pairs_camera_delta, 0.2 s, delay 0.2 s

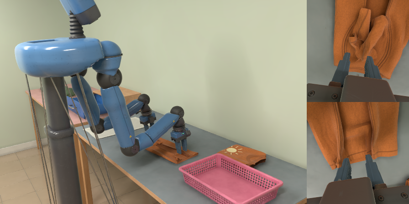R 159 268 1708, 14 94 31, 78 -30 55, 32. L -18 193 1963, 18 92 34, -77 35 -53, 32. Base. Camera 759, -6 -97 -25

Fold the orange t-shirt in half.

R: position x=+0 y=-1 z=+0 rotation rx=+0.6 ry=+0.9 rz=+0.3 | L: position x=+2 y=-1 z=-2 rotation rx=+0.0 ry=+0.7 rz=+0.2 | base forward=+0 left=+0 turn_left=+0.0
